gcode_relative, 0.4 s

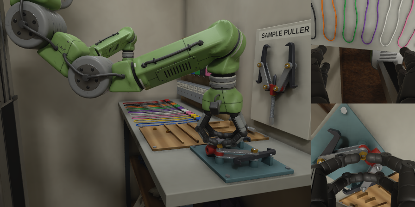R 488 -333 47, 10 11 -99, -73 69 0, 8, tips 18 -11 130, 18 12 131, -18 6 128, -18 -7 128. L 393 355 119, 0 0 -100, 0 -100 0, 126, tips 18 74 147, 18 -74 147, -18 -74 147, -18 74 147. Base. Camera 153 -828 259, 30 94 -18, 95 -31 -1

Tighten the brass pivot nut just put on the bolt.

T1 G91 G1 X3.9 Y-14.1 Z-0.2 A-0.2 B0.0 C-49.9 S0.0
T1 M100 (thumb) 0.0 -2.6 1.3
T1 M100 (index) 0.0 3.4 2.3
T1 M100 (middle) 0.0 2.6 1.7
T1 M100 (ring) 0.0 -2.1 2.2
